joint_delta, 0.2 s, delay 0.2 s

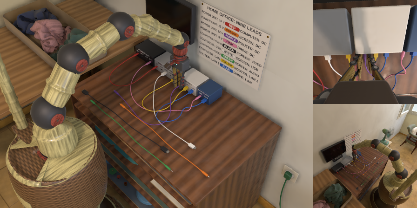R joints -1 41 30 59 0 49 1, 748 13 742, 0 0 -100, -1 -100 0, 16. Torso joints 131. Base. Camera -301 -990 2063, 46 53 -71, 73 -68 -2

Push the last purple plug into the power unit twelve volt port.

R490440507544499508459528 B500500500
